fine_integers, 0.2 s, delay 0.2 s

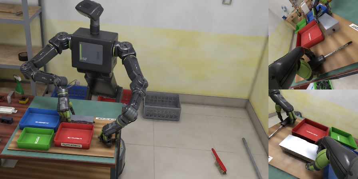R 513 29 48, -8 34 -94, 98 19 -1, 47, tips 15 5 125, 15 89 126, 6 43 75, -10 40 66, -21 39 59. L 609 286 24, -5 0 -100, -32 95 1, 52, tips 15 -13 124, 24 -80 125, 6 -80 125, -10 -40 66, -21 -39 60. Base. Camera 1926 640 1165, -85 -15 -51, -22 97 7
51282,2950,4812,-18097,-21905,-3190,4670,1514,466,12470,1461,8926,12577,600,4345,7470,-1020,4024,6583,-2110,3875,5923,60917,28600,2419,5089,-30509,-97,5213,1515,-1324,12424,2365,-8032,12537,604,-8041,12482,-988,-4019,6620,-2143,-3937,5972,0,0,0

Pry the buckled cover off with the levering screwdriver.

51287,2953,4689,-18094,-21878,-3150,4264,1514,766,12470,1511,8626,12577,600,4345,7370,-1032,4035,6581,-2151,3875,5924,60964,28551,2873,5092,-30500,-116,4152,1515,-1924,12424,2365,-7532,12537,606,-7645,12581,-993,-4028,6654,-2153,-3936,5907,-21,21,2
